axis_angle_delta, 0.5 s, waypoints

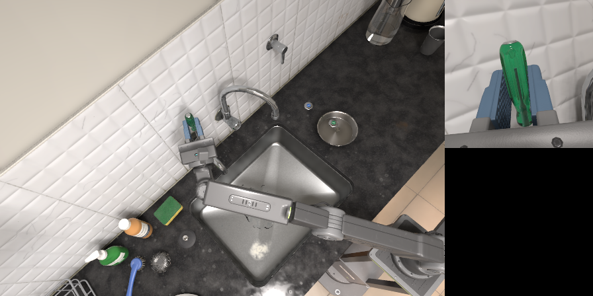R 674 243 1250, 81 -48 35, -50 -87 -3, 21. Camera 290 356 1914, 37 -17 -91, -67 -73 -14

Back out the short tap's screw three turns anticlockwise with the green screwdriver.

position: 0.2 0.1 -1.0; rotation: 0.26 -0.96 0.07 0.7; gripper: 0.0
